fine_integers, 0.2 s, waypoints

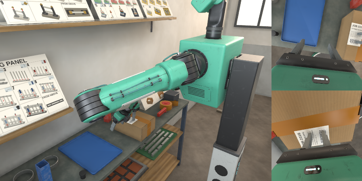R 506 77 917, 0 1 -100, -100 -5 0, 32. L 430 291 994, 44 3 -90, 5 -100 0, 80. Base. Camera -259 976 1619, 58 -72 -39, -78 -63 1
50634,7670,91720,-22682,21654,57,3230,43044,29093,99387,-30445,-819,-6996,7989,0,0,0

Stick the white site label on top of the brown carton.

51697,7892,92657,-22645,21634,60,3229,43110,29095,99364,-30432,-812,-6986,7989,5,16,3
